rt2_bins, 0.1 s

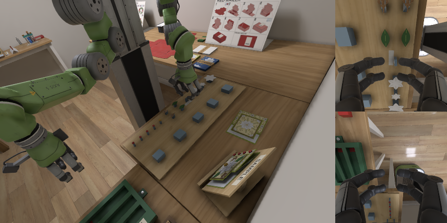R 299 -514 910, 0 4 -100, -100 -1 0, 22, tips 18 -19 131, 18 19 130, -18 19 131, -18 -19 130. L 320 2 848, 0 0 -100, -100 5 0, 26, tips 19 21 130, 18 -21 130, -18 -21 130, -18 21 130. Base. Camera 731 -429 1312, -60 43 -67, 70 69 -18

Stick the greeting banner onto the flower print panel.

0 128 128 128 128 128 128 211 128 128 128 128 128 128 128 128 128 128 128 128 128 128 125 128 128 128 202 128 128 128 128 128 128 128 128 128 128 128 128 128 128 128
